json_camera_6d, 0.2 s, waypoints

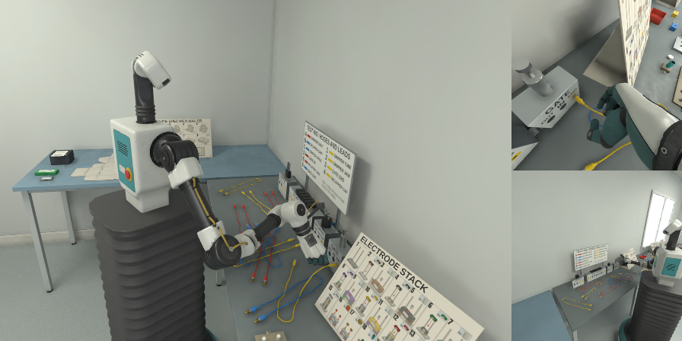R 238 333 1247, 21 70 69, 45 55 -70, 12, tips 17 28 106, 18 66 108, 6 43 74, -10 41 66, -21 39 59. Base. Camera 846, 4 -93 -37
{"arm": {"position": [0.238, 0.333, 1.247], "rotation": [0.867, -0.456, 0.202, 0.454, 0.552, -0.700], "gripper": 0.012, "thumb": [0.017, 0.028, 0.106], "index": [0.018, 0.066, 0.108], "middle": [0.006, 0.043, 0.074], "ring": [-0.010, 0.041, 0.066], "little": [-0.021, 0.039, 0.059]}, "base": [0.000, 0.000, 0.000]}

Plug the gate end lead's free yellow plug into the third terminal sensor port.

{"arm": {"position": [0.198, 0.328, 1.268], "rotation": [0.687, -0.581, 0.436, 0.709, 0.406, -0.577], "gripper": 0.012, "thumb": [0.017, 0.028, 0.106], "index": [0.018, 0.065, 0.108], "middle": [0.006, 0.043, 0.074], "ring": [-0.010, 0.041, 0.065], "little": [-0.021, 0.039, 0.059]}, "base": [0.000, 0.000, 0.000]}
